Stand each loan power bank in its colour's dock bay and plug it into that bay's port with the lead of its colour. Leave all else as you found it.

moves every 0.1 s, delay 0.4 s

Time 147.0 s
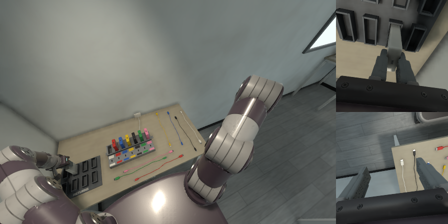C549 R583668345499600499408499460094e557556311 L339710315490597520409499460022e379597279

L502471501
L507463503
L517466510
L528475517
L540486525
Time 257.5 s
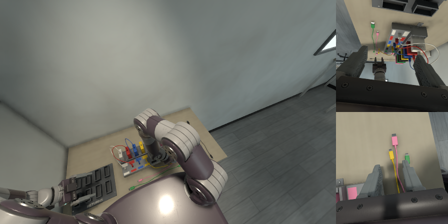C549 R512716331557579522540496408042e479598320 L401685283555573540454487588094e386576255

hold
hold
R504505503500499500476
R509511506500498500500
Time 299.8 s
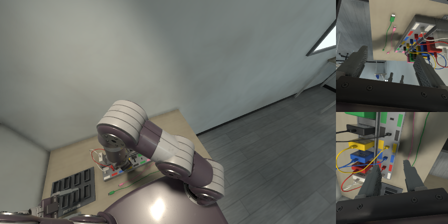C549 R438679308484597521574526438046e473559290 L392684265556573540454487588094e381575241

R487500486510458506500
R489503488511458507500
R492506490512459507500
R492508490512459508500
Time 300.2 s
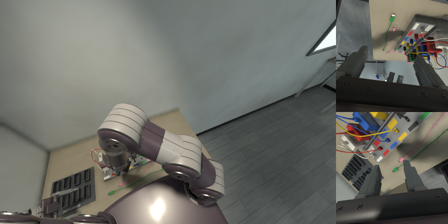C549 R433679302470594516595532493046e475559287 L392683265556573540454487588094e381575241

R493510491513459509500
R494511492515458510500 L501499500
R495511492516458512500
R495510492516459513500
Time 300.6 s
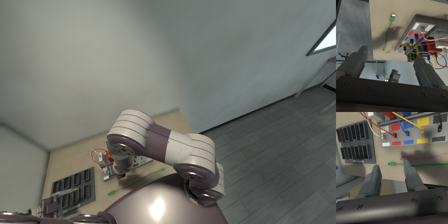C549 R427681297453588507576536554046e477564287 L392683266556573540454487588094e381575241

R496510492516459513500
R495513491516462513500
R493518490514467512500
R491527487510476509500
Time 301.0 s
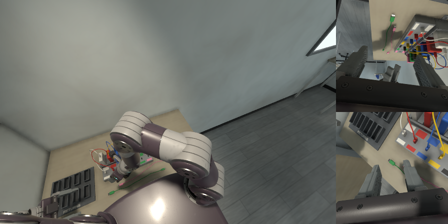C549 R425687294440580492522527594046e475572293 L392683265556573540453487588094e381575241

R488538484506486506500
R487544483503493503500
R489545485
R492538489e499541489 Le498501500
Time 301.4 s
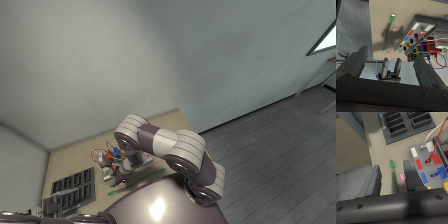C549 R422694289436572474468505595046e472582299 L392683265555573540453487588094e381575241

R496526495
R500514499
hold
hold
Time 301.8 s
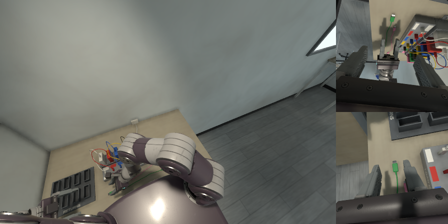C549 R416713282436571470458501591046e470602295 L392683265555573540453487588094e381575241

hold
hold
hold
hold
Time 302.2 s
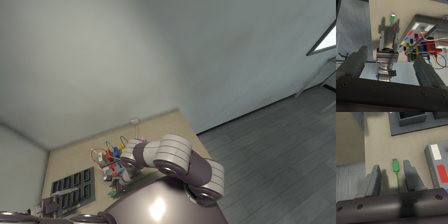C549 R416718281436571471459500591046e470610293 L392683265556573540453487588094e381574241

L502499500
hold
L502499500
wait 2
R496506499500500501479
R492514499
R492518499500501500500
R493517499
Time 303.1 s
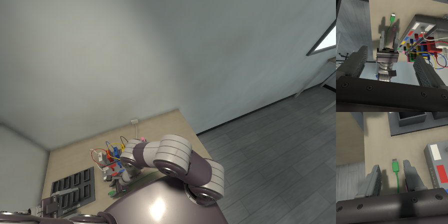C549 R416718281436571471459500591046e470610293 L392683266556573540453487588094e381574241

R497514499
R500510500
hold
hold
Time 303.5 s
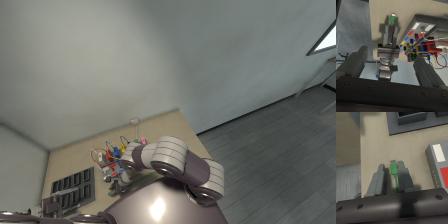C549 R412723281435571471459500591025e469615293 L392683266556573540453487588094e381574241

R501501500501500500475
hold
hold
hold
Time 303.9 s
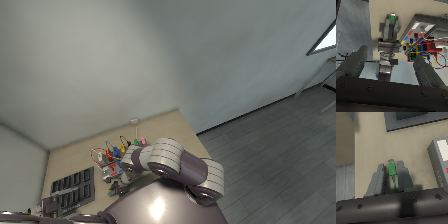C549 R411728281435571472460500592025e468620293 L392683266556573540453487588094e381574241

hold
hold
R501494501
R502486502499501500500
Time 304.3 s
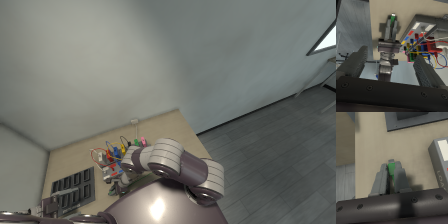C549 R411728281435571472460499592015e468620293 L392683266556573540453487588094e381574241

R508474505496505499500
R516465510492510499500
R527462516486516499500
R536462522480521499500
